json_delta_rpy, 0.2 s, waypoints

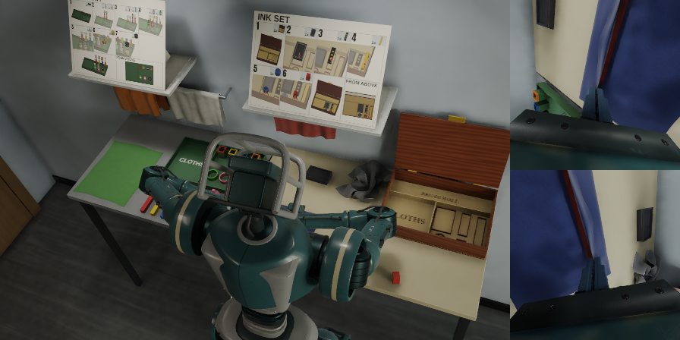R 370 44 34, 62 0 -78, 78 -1 62, 2. L 370 195 34, 62 0 -78, -78 0 -62, 2. Base. Camera -568 -419 1512, 56 36 -75, 39 -91 -15

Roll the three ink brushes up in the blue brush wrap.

{"right": {"position": {"x": -11.8, "y": 0.5, "z": -2.3}, "rotation": {"roll": -0.1, "pitch": 0.8, "yaw": 0.0}, "grip": 0.03}, "left": {"position": {"x": -11.5, "y": -0.1, "z": -2.5}, "rotation": {"roll": 0.0, "pitch": 0.8, "yaw": 0.0}, "grip": 0.03}, "base": {"forward": 0.4, "left": -0.4, "turn_left": 0.0}}
